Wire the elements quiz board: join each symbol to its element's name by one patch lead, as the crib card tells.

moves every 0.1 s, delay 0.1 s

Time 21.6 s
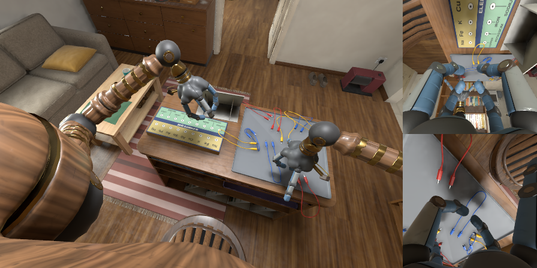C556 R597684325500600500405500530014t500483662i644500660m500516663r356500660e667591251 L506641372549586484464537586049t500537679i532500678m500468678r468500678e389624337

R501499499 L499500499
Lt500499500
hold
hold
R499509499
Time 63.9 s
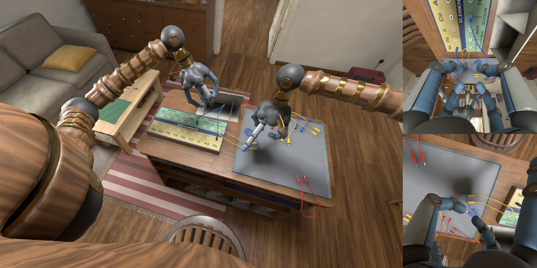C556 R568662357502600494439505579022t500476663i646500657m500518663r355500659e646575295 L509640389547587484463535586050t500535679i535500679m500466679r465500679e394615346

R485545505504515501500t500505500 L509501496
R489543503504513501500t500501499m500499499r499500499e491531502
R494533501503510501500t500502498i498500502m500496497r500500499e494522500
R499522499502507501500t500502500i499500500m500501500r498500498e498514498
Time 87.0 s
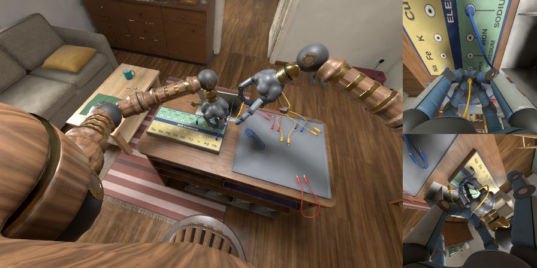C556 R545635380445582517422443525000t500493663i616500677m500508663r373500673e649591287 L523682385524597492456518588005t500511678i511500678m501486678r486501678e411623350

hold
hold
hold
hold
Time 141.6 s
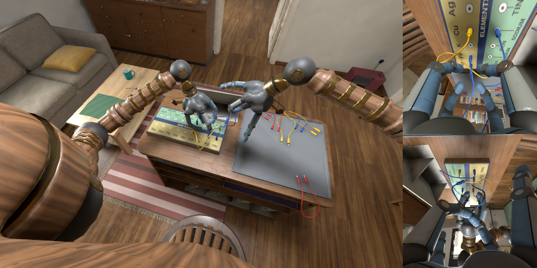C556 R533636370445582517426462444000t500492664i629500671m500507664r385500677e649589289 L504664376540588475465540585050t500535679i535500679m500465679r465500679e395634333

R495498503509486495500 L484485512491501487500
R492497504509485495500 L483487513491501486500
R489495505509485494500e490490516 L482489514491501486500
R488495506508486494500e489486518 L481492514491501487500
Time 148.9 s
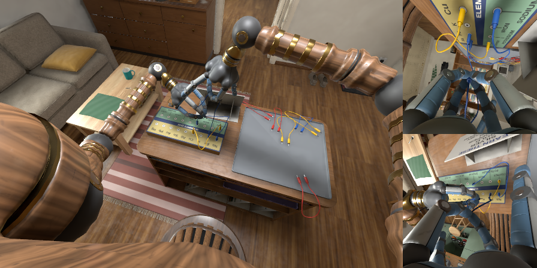C556 R510629386465593511527521406000t500492664i629500671m500507664r385500677e621571318 L501659385571552453492573568006t500511679i513500679m500486679r488500678e400640329

R516515497502500507500e519521485 L506508506509499513500
R516518496502500507500e520521483 L506509505509499513500
R515520495503500507500e519528481 L505511504509499514500
R514522494503500507500e517532480 L504512504509499514500
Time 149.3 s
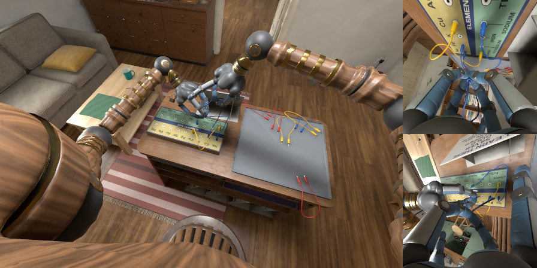C556 R516637386456589514524526407000t500492664i629500671m500507664r385500677e630581311 L503664388559570461478561576006t500511679i513500679m500486679r488500678e400635334

R513523494502500508500e516531479 L504512502509499513500
R512523494502500508500 L504512502509499513500e501487512
R511524493503500507500 L503512501509499514500
R510526492503500507500 L503512500510499514500
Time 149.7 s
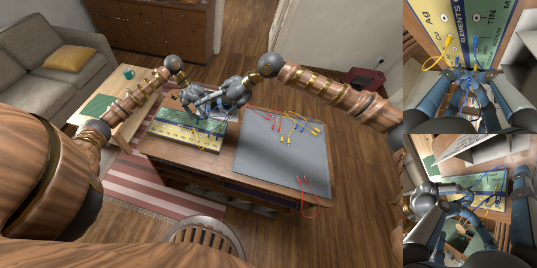C556 R521647384446583517521532408000t500492664i629500671m500507664r385500677e637594301 L503670390543586472466544583006t500511679i513500679m500486679r488500678e400630339

R509527492502501507500 L503513499509499514500
R508526493502501507500 L503513500509499514500
R506525494502500506500e503527481 L503514499509500513500
R504524494502500505500e501523484 L502513498509500513500
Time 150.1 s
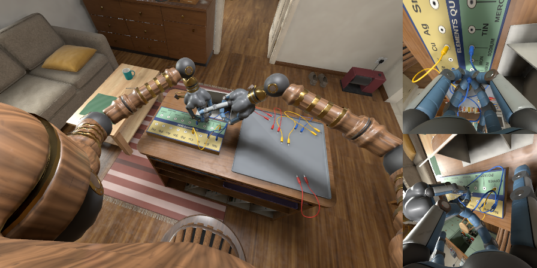C556 R524659382438576520517537409000t500492664i629500671m500507664r385500677e639608291 L504677391524596485458524587006t500511679i513500679m500486679r488500678e402627343

R503519496502500504500 L501511498508499512500
R502514497 L501510498506499510500t500482488i473500482m500527482r525500483
R500510498500500501500 L501507498504500507500
R499505499 L500504499503500504500
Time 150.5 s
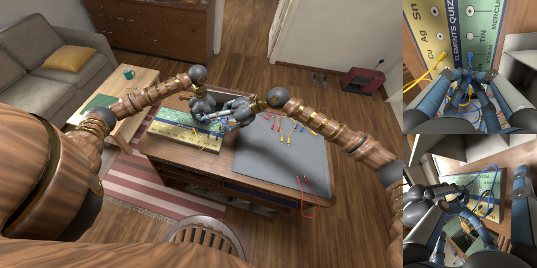C556 R524667380434572521515540410000t500492664i629500671m500507664r385500677e639615286 L504683391508600495454508589005t500511678i513500679m500486679r488500678e406624347

R500501499 L500501499502500502500
hold
hold
hold
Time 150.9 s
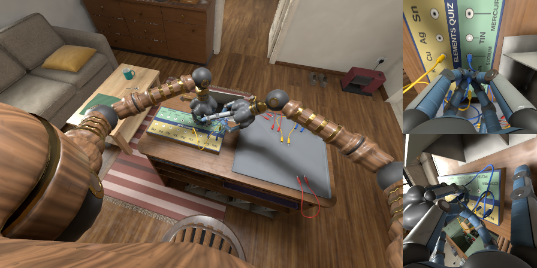C556 R525668380434572521515540410000t500492664i629500671m500507664r385500677e639615286 L504683391505600498454505589005t500511678i513500679m500486679r488500678e406624347

hold
hold
R499499499 L500500500
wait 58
Rt500495502i504500497m500503501r493500496 L499500498
Rt500466513i505500496m500534512r483500491 L499501498
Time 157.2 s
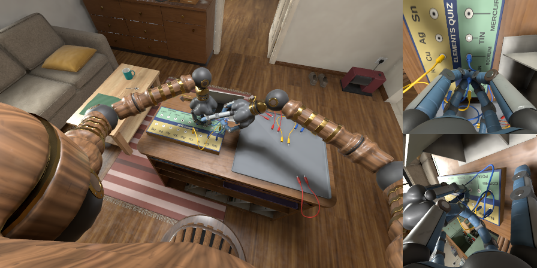C556 R524668380434572521515540410000t500492664i629500671m500507664r385500677e639615286 L504683392505600498454505589005t500511678i513500679m500486679r488500678e406624347

Rt500448515i513500490m500552515r477500486 L500501499
Rt500452511i514500489m500556512r480500487 L500502499
R501499499t500468503i512500491r485500488 L500503499
R502499499t500484500m500519500r491500492 L500503499
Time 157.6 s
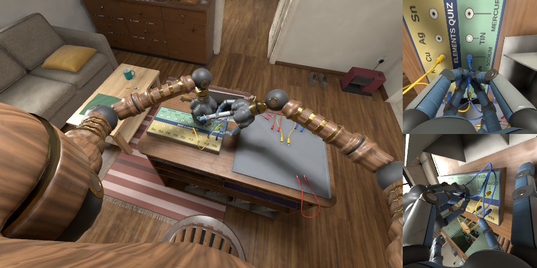C556 R524668380434572521515540410097t500441679i638500664m500558679r361500663e639615286 L503685391505600498454505589005t500511678i513500679m500486679r488500678e406625347

R502499498t500493499i505500496m500510500 L500503499
R502499498i505500496m500504500 Lt500480488i471500480m500530480r527500481
R503498498m500501500
R504494498m500499500r499500500
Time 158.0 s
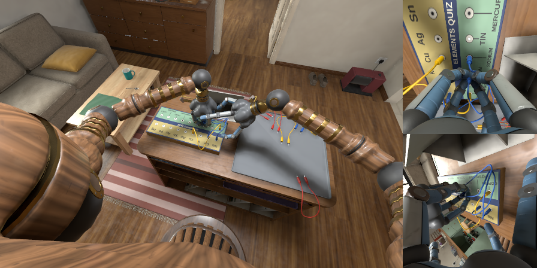C556 R525668380434572521515540410121t500431679i644500659m500571679r355500657e640615286 L503685392505600498454505589005t500511678i513500679m500486679r488500678e406625347

R503491498 Lt500480487
R503488498
R503485498
R502486498e503491503
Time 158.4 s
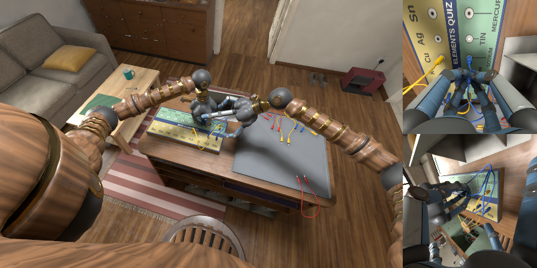C556 R527663380434572521515540410120t500431679i646500658m500570679r353500657e641613285 L503685392505600498454505589005t500510679i513500679m500486679r488500678e406625347

R501490499
R501494499
hold
hold
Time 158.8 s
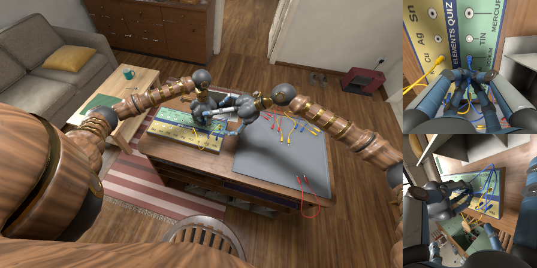C556 R527660380434572521515540410120t500431679i646500658m500570679r354500657e642611286 L503685392505600498454505589005t500510678i513500679m500486679r488500678e407625347

hold
R500495499 L501503499499500501500t500475482i464500472m500537472r534500473
R500490499 L501505499499500503500t500474481i462500470m500539470r536500471
R500482499 L501507499
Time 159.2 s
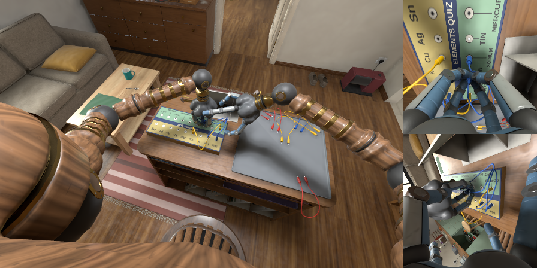C556 R528658380434572521515540410120t500431679i646500658m500570679r354500657e643610286 L504686392503600497454505589005t500510678i513500678m500486679r488500678e408624348

R500475499 L500508498t500474481
R501468498e504483506 L499508498
R503464498e506480505 L500506499
R510465497e509481500 L500502499
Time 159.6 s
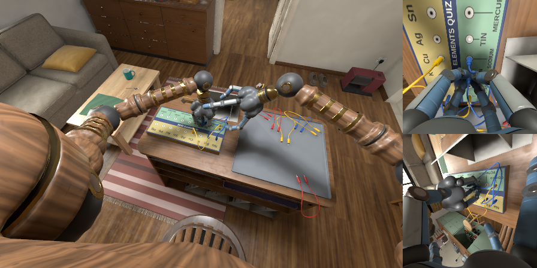C556 R528645379434572521515540410120t500431679i646500658m500570679r354500657e645603288 L504688392503600497454504589005t500510678i513499678m499486679r488500678e408625348

R516468493500501500500 L500498498
R524476489498505499500 L500497498
R531486486496508498500
R534495485494512497500e518486479
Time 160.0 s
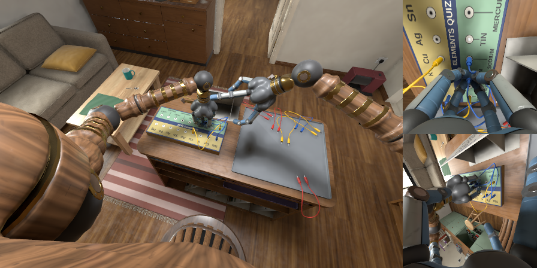C556 R539634375437574524509537408120t500431679i646500658m500570679r354500657e652596281 L503688391503600497454504589005t500510678i513500678m499486679r488500678e408625347

R535501485493514496500e517483480
R534505485493515495500
R534506485493515495500
R534508485493515495500
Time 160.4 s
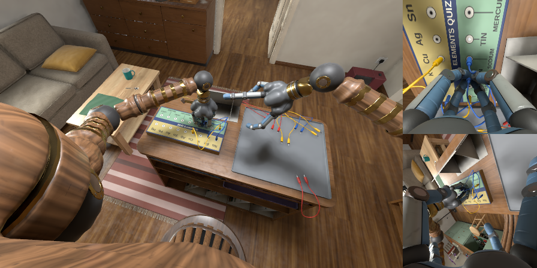C556 R555636369448580529489527404120t500431679i646500658m500570679r354500657e659590270 L503688391503600497454504589005t500510678i513500678m499486679r488500678e408625347

R533509486493515495500e510490483
R532510486493515495500e509488485
R532511486493515495500e508489486
R533511486493515495500e507491486
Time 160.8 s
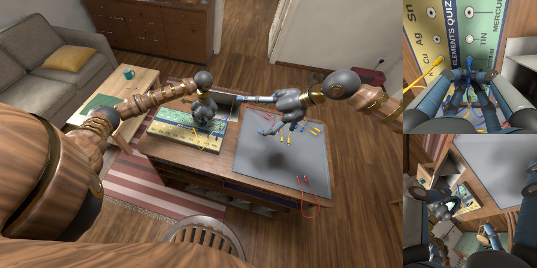C556 R570641364461587531467519407120t500431679i646500658m500570679r354500657e664586262 L503687391503600497454504589005t500510678i513500678m499486679r488500678e408625347

R533511486492515495500e506491488
R532512486492515495500e505491490
R531513486493515495500e504492491
R531512486493515495500
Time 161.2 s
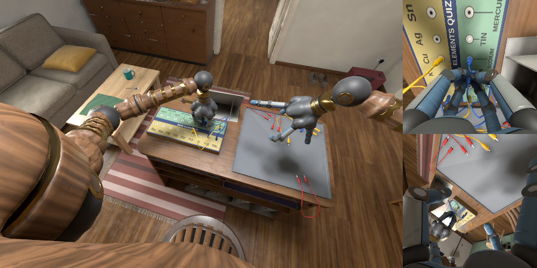C556 R585647358475592529447512416120t500431679i646500658m500570679r354500657e667582255 L503688391503600497454504589005t500510678i513500678m499486679r488500678e408625347

R532512486493515495500
R532513487493515494500
R531513487493515495500
R531513486493515495500e501493498
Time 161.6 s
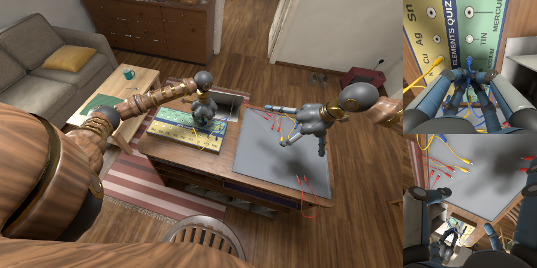C556 R600654352487596523429508430120t500431679i646500658m500570679r354500657e669581250 L503688392503600497454504589005t500510678i513500678m499486679r488500678e408625347

R532513486493515495500e501491499
R531514487493515495500e501495499
R530513487493515495500
R526511489493515495500
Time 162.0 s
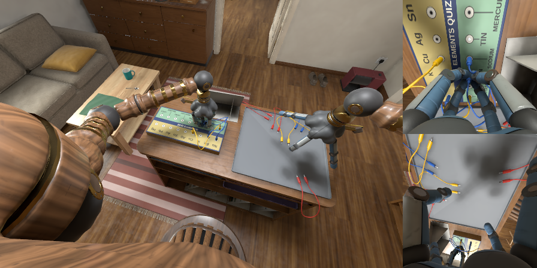C556 R615660346498599515415506448120t500431679i646500658m500570679r354500657e670578247 L503687392503600497454504589005t500510678i513500678m499486679r488500678e408625348

R522510491492515495500
R515507494492515494500
R508503496493515494500
R503501498493515495500
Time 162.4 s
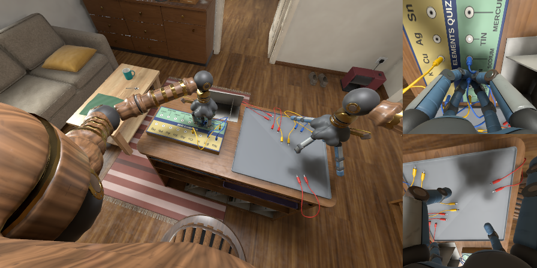C556 R623663343508600502405508469120t500431679i646500658m500570679r354500657e668577252 L503687392503600497454504589005t500510678i513500678m499486679r488500678e408625348

R500500499493515495500
R498499500493515495500
R498499500494513496500
R499499500495510497500e493497520
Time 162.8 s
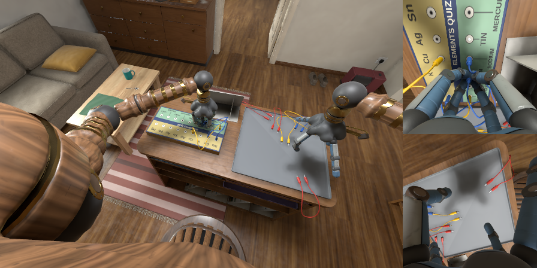C556 R623664343514599490401513490120t500431679i646500658m500570679r354500657e666576261 L503687391503600497454504589005t500510678i513500678m499486679r488500678e408625347

R499499500497507498500
hold
R499500499499500499500
hold
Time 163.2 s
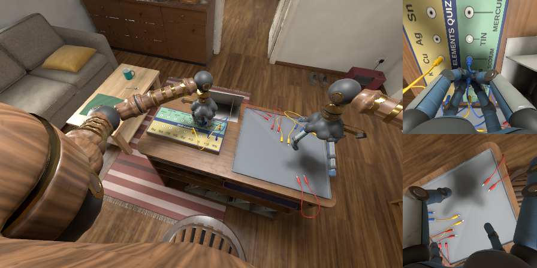C556 R623664343515598486401515496120t500431679i646500658m500570679r354500657e665576264 L503688391503600497454504589005t500510678i513500678m499486679r488500678e408625347

R499499499500500500500
R500498498t500503500m500497500 Lt500475482i463500471r535500472
R500499493501500501500t500508500m500492500 Lt500486488i475500481m501526480r523500482
R500499487t500512500m500488500 L500497499t500507497i501500495m501501494r498500495
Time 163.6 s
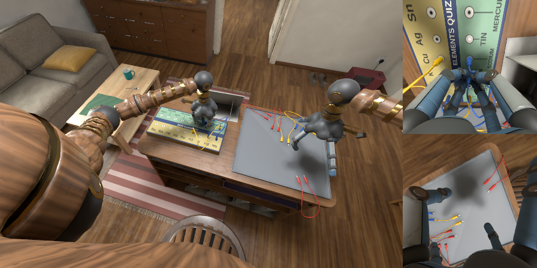C556 R623664342515598486401514496114t500434679i646500658m500568679r354500657e665576263 L503688391503600497454504589005t500511678i513500678m500486679r488501678e408625347

R501499479502500502500t500512500m500488500 L500491499t500522501i520500500m500482500r479499501
R502500472503501503500t500512500m500488500 L499483499t500522501i523499501m500477501r476499502
R503500468503501503500t500512500m500488500 L499473499t500522503i522500503m500478503r478499504e500487509
R503501467503500503500t500512496m500488498e508501465 L499467499t500514501i510500502m500490502r491500502e500484511
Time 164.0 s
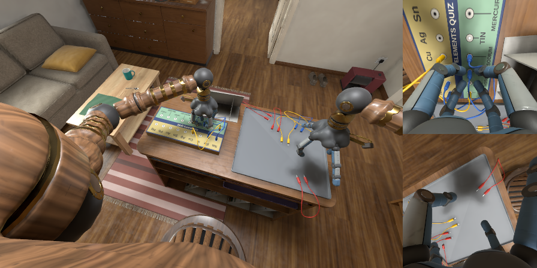C556 R624664331511599490401511497084t500449679i646500658m500553679r354500657e669577250 L503681391503600497454504589047t500534678i533500678m500467678r467500678e407622349

R502503467502500503500t500512491m500488493 L499463500t500509501i502500501m500498501e500478514
R501504467502501503500t500511488m500488489 L499461500499500499500r501500500e496468516
R501508469503501503500t500511488m500489486 L499460500498500495500t500497500e491473510
R502512470503500503500t500511492m500488490 L498460500497500491500t500493500e488487501
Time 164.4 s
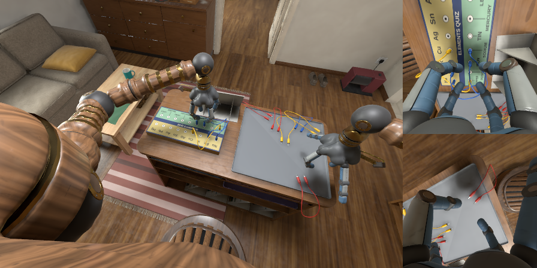C556 R625667317507600494400507498053t500465666i646500658m500537668r354500657e671579232 L503664392506600496454506589057t500542679i535500679m500465679r465500679e404611354

R501517474502500503500m500488495 L497461500496500487500e485497495
R501522479502501503500t500504499m500489499 L496461500495500485500
R500526486502501503500t500502500m500488499 L496463500495500484500
R500526492503500503500t500502500m500494499 L495466501495500484500
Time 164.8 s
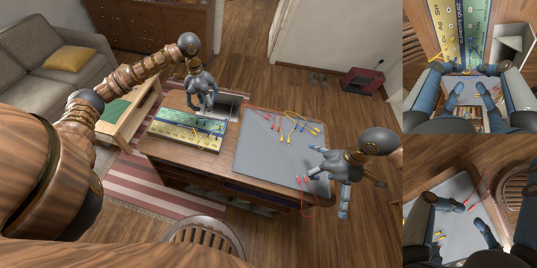C556 R626676309502600498400502499032t500472663i646500658m500524663r354500657e671585219 L503646392527596491457521588051t500535679i535500679m500465679r465500679e397611351

R500521496502500502500t500505500m500494500 L492479501495500484500
R500514498501501501500t500505500m500496500 L490493501496500485500
R499506499t500505500 L492500501497500489500
Rt500505500 L496500500498500492500
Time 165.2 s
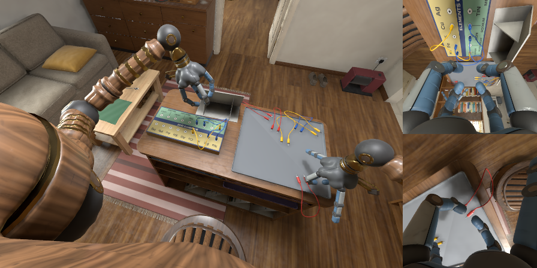C556 R626683308499600500400499500020t500478663i646500658m500518663r354500657e670590216 L501640392546588485463534586051t500535679i535500679m500465679r465500679e392618344

Rt500505500
Rt500502499i499500501m500496498r501500501
Rt500502500i500500499m500500501r501500500 L500500499
Ri500500499m500501500
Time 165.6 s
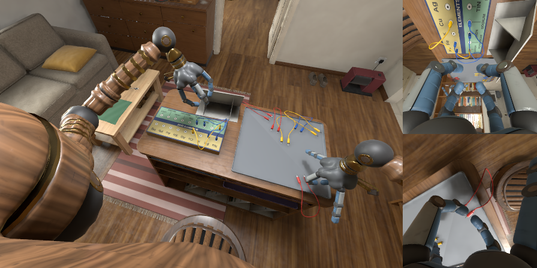C556 R626684308500600500400500500014t500482662i645500658m500515662r355500658e670590216 L501640392549586485464536586051t500535679i535500679m500465679r465500679e391620342

Ri501500499m500502501r499500499
Rr497500497
R499499500r497500497 L498499499
Rr495500496
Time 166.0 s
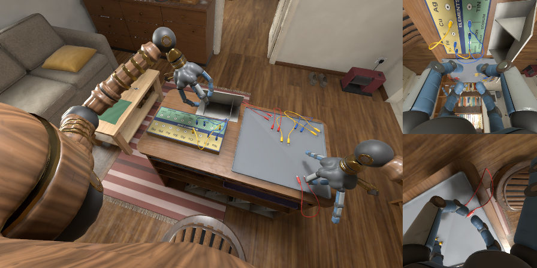C556 R626683308500600500400500500014t500483663i647500657m500517663r358500661e670590216 L501640392549586485464536586051t500535679i535500679m500465679r465500679e391620342

hold
Rr495500496 L499500499
Rr496500497
Rr498500498
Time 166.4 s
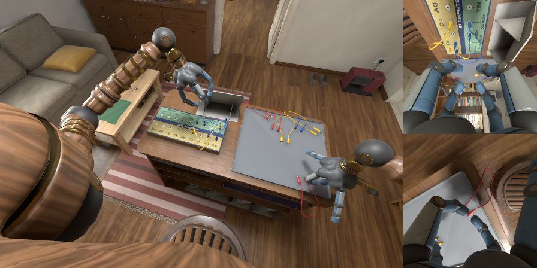C556 R626683308500600500400500500014t500483663i646500657m500517663r354500658e670590216 L501641392549586485464536586051t500535679i535500679m500465679r465500679e391620342

R498504499
R498512499
R499520499500499500500r498500498
R500525499
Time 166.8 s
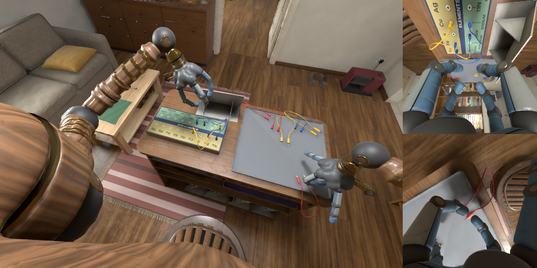C556 R626689308499600500400499499014t500483663i646500657m500517663r356500659e669593216 L501641392549586485464536586051t500535679i535500679m500465679r465500679e391620342

R499527499501499499500
R499526499501499499500
R499522499
R499515499
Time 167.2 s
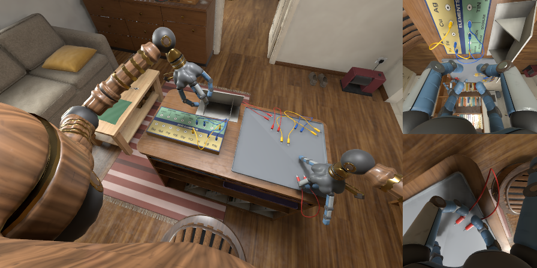C556 R626701308500600500400500498014t500483663i646500657m500517663r356500659e667599217 L501641392549586485464536586051t500535679i535500679m500465679r465500679e391620342

R500508499
hold
R499501499
Rt500499501
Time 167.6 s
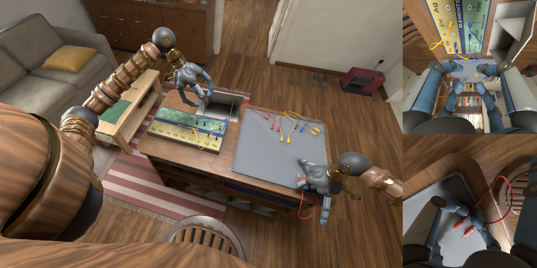C556 R626702308500600500400500498014t500483662i646500657m500517662r356500659e667600217 L501641392549586485464536586051t500535679i535500679m500465679r465500679e392620342

hold
Rm500501501
hold
hold
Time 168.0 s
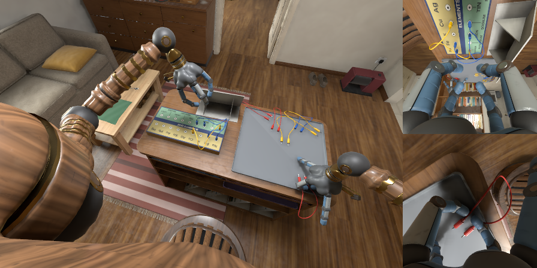C556 R626702308500600500400500498014t500483662i646500657m500517662r356500659e667600217 L501641393549586485464536586051t500535679i535500679m500465679r465500679e392620342

hold
Rm500502502
Rt500498502
Rt500502501m500499501r498500498
Rt500504501m500496501
Rt500505500
Rt500505500m500495500
Rt500504500m500496500
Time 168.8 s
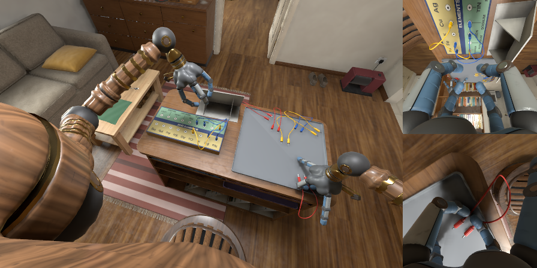C556 R626702308500600500400500498005t500488662i646500657m500513662r357500660e667600217 L501641392549586485464536586051t500535679i535500679m500465679r465500679e392620342

Rt500504501m500496501
Rt500504501m500496501
Rt500504501m500496501
Rt500501500m500499500
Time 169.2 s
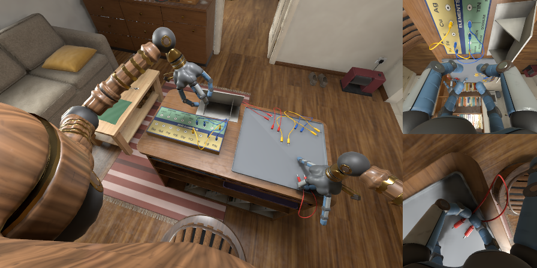C556 R626702308500600501400500498000t500492663i646500657m500510663r357500660e667600217 L501641393549586485464536586051t500535679i535500679m500465679r465500679e392620342

Rt500502498i498500502m500496497r498500498
Rt500505496i493500506m500492494r502500501
Rt500506495i493500506m500490493r506500505
R500500499t500506496i492500506r508500506
